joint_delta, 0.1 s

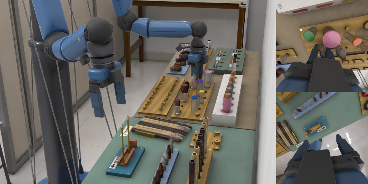R joints 23 19 99 3 -111 -22, 520 -390 200, 12 0 -99, 0 -100 0, 94. L joints 18 5 87 0 -92 -21, 447 334 30, 0 0 -100, -5 -100 0, 28. Torso joints 832. Base. Camera 1201 -1242 704, -52 76 -39, 83 56 -2

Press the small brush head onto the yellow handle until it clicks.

L500501486500513500472 B500500500
